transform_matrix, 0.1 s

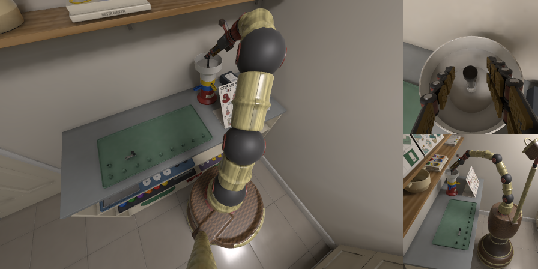R 649 -469 368, 70 10 -71, 14 -99 0, 50. Base. Camera 30 140 817, 40 -35 -85, -66 -75 0
matrix: 0.699 0.141 0.701 0.649 0.103 -0.990 0.096 -0.469 0.708 0.005 -0.707 0.368; gripper: 0.050
base: 0.000 0.000 0.000

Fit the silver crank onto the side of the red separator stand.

matrix: 0.709 0.193 0.678 0.634 0.149 -0.981 0.123 -0.468 0.689 0.014 -0.725 0.381
